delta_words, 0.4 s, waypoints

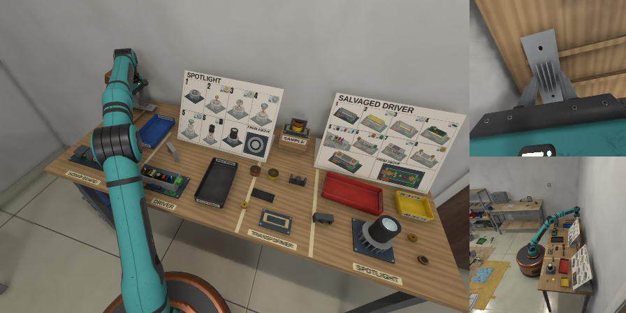R -481 635 984, 0 100 0, -30 0 -95, 40. Base. Camera 674, 2 73 69, 100 -2 0

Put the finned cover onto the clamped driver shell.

R down 5 cw 1 B500500500
